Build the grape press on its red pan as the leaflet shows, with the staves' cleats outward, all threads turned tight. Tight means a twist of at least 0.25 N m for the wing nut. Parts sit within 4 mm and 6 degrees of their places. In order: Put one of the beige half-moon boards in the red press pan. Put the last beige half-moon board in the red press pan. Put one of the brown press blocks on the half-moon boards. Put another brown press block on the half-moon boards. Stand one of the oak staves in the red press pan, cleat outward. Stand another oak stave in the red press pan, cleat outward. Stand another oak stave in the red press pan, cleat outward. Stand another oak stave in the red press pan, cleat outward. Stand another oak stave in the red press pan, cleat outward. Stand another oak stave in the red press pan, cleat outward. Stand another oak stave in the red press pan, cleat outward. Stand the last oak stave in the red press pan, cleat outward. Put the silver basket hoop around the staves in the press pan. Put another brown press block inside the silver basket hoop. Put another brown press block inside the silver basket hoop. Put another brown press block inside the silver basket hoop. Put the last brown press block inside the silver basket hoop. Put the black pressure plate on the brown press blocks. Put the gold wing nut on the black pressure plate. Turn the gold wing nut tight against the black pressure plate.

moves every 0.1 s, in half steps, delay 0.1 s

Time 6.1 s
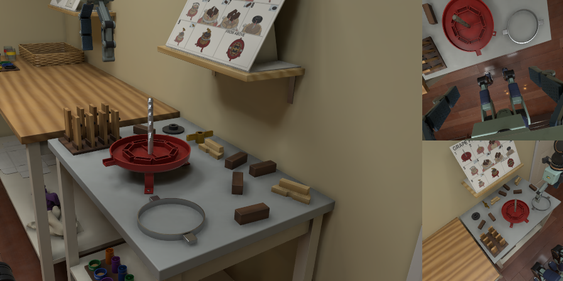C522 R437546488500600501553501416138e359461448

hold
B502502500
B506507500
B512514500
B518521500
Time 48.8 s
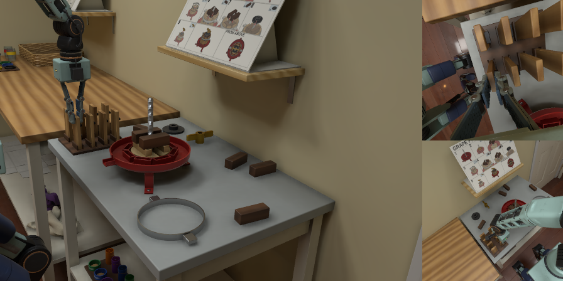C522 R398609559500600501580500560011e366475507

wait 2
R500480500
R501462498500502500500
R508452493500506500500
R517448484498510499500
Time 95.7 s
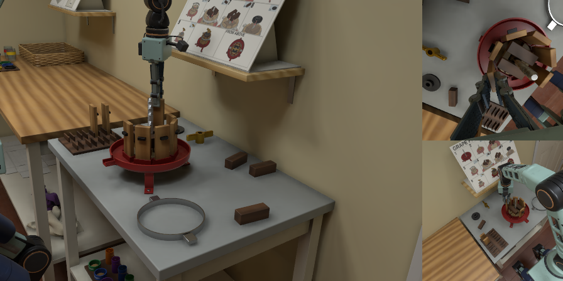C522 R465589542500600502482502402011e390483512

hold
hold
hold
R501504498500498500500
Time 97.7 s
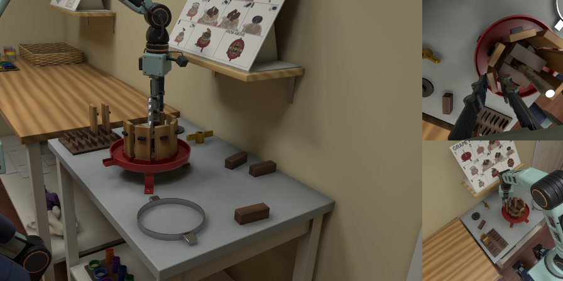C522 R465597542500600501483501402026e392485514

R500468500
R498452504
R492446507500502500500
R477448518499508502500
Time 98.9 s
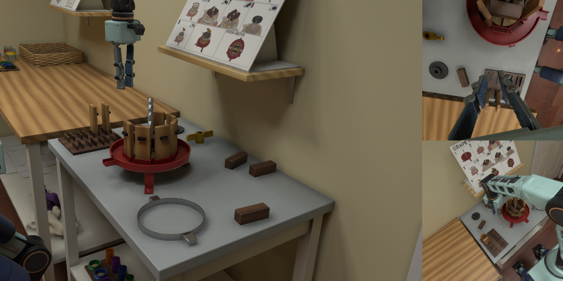C522 R432580566500600500446501416026e371477511

R413514568502530501500
R417522565501530503500
R418530563501530503500
R428540557500526500500e477512535
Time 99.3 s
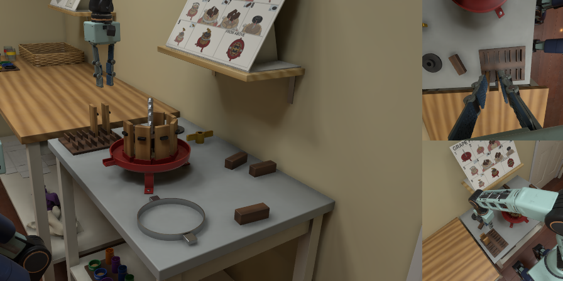C522 R415583579500600501430500429026e368477514

R439550547500522500500
R459550531502514501500
R482546513502508501500
R493534505
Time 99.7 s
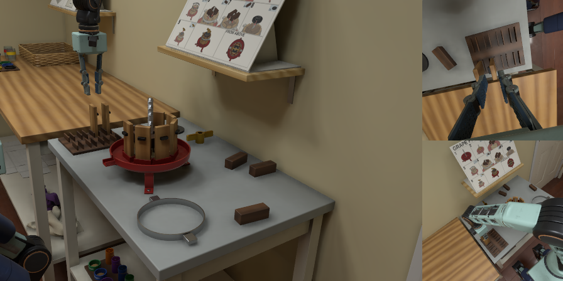C522 R403594588500600500420500440026e364480522

hold
hold
hold
hold
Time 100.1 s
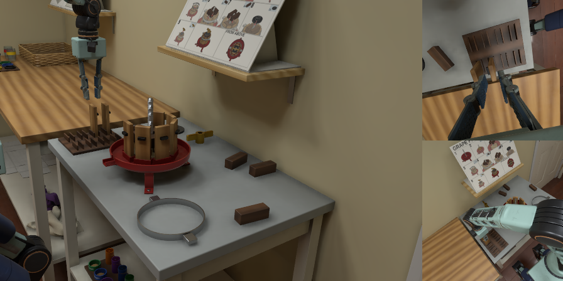C522 R403597588500600501420500440026e364481524

R500522500
R501542498
R501550498
R500542500
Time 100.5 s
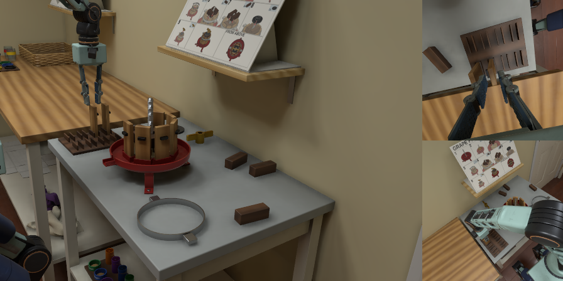C522 R403604588500600501420500440026e365483527

R500530500
R500518500
R500508500
hold
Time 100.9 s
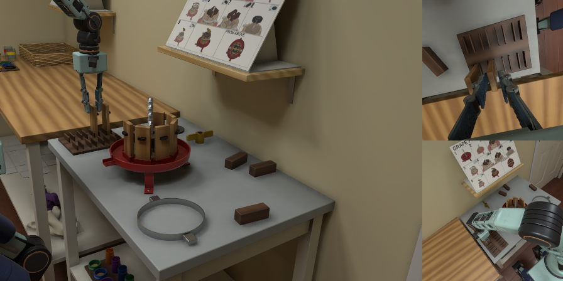C522 R403609588500600501420500440026e366484530

hold
R500498500500500500474
hold
hold
hold
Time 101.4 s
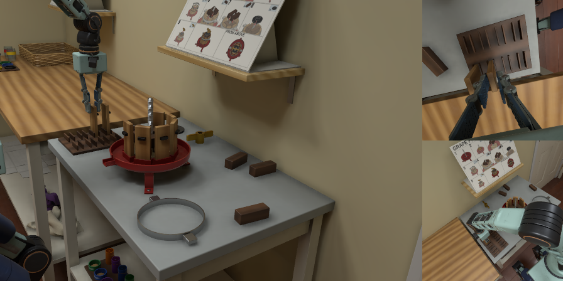C522 R403609588500600501420500440011e366484529

hold
hold
hold
hold
R500482500
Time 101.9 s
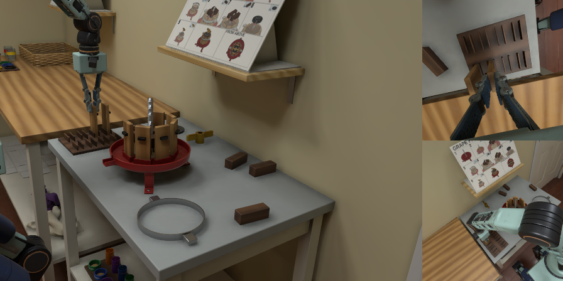C522 R403609588500600501420500440011e366484529

R501462498
R506450492500492500500
R511450483500482500500
R520452470500468500500
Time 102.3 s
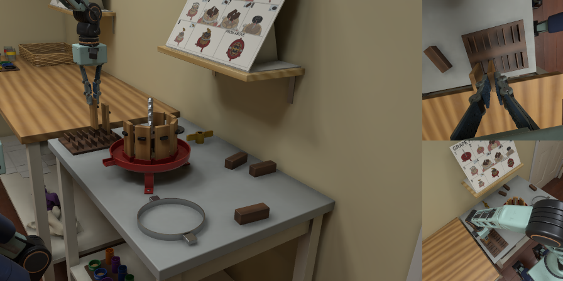C522 R404599586500600501424501435011e365481523

R528452458500454500500
R535458450499444502500
R538464445498440499500
R538470443498440499500
